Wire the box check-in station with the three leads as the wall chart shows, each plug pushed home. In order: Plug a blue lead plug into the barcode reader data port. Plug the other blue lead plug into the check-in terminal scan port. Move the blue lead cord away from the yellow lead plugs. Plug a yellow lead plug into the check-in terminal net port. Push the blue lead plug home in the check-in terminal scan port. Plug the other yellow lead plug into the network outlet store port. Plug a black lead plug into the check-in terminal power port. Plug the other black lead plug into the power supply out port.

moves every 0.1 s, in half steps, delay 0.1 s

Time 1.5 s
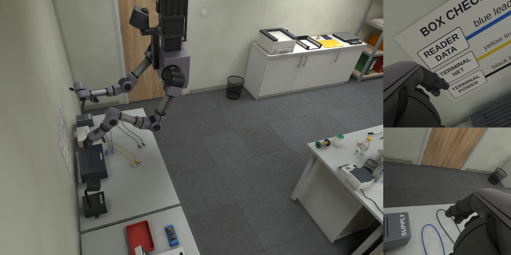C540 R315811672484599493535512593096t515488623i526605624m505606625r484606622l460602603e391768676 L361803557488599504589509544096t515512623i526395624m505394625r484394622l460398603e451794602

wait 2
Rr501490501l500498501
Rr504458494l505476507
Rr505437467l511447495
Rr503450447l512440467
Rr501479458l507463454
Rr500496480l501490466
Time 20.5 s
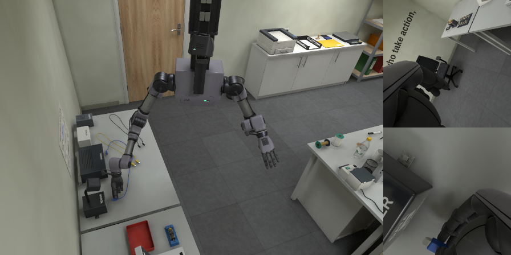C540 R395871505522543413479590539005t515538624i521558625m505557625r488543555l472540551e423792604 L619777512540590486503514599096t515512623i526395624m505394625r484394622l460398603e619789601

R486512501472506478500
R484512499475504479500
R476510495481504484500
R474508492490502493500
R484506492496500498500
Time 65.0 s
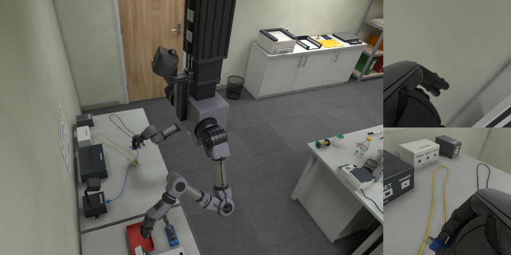C540 R413850599474593473441507580005t515537624i521557625m505557625r488543556l472540551e515787622 L472777403506590458589514543096t515512623i526395624m505394625r484394622l460398603e551789444

B504477536
B506468551
B508462560
B508463560
B506469550
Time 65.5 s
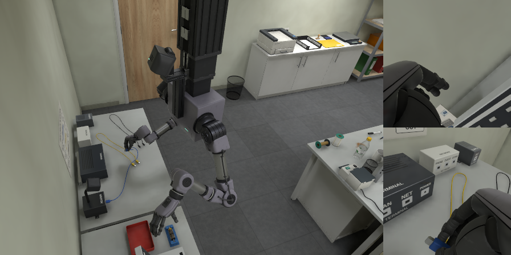C540 R398851594478593470430507571005t515537624i521557625m505557625r488543556l472540551e496787630 L484777408512590459583514554096t515512623i526395624m505394625r484394622l460398603e557789459

B504479535
B502491515
Rt503514495m500493496l500501500
hold
hold
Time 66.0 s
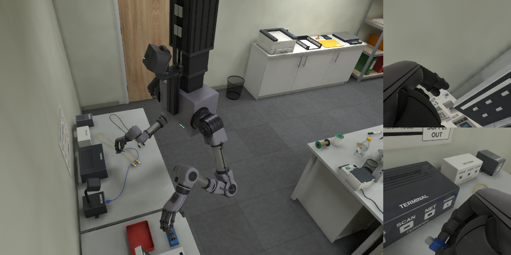C540 R387850588482593468423507563005t515537624i521557625m505557625r488543556l472540551e480787635 L491777412516590460577514563096t515512623i526395624m505394625r484394622l460398603e559789471

hold
hold
Rt501515495m500495498
hold
hold
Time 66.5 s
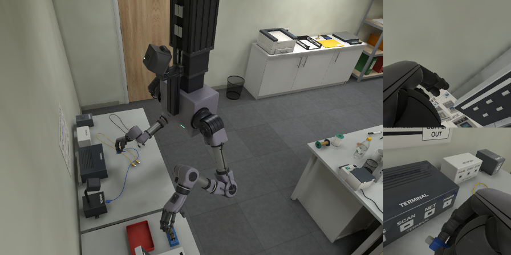C540 R387850588482593468423507564005t516536624i521557625m505556625r488543556l472541551e480787635 L492777412516590460577514563096t515512623i526395624m505394625r484394622l460398603e559789470

hold
R492522499494506492500
R482544496490512483500
R476554495488516479500
R478554494488518477500
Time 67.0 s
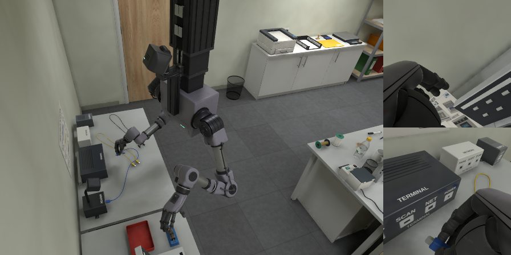C540 R385856588487592464428516567005t515536624i521557625m505556625r488543556l472541551e477788634 L491777412516590460577514563096t515512623i526395624m505394625r484394622l460398603e558789470

R484550495489516478500
R485540496491512484500
R492524499494506492500
hold
hold
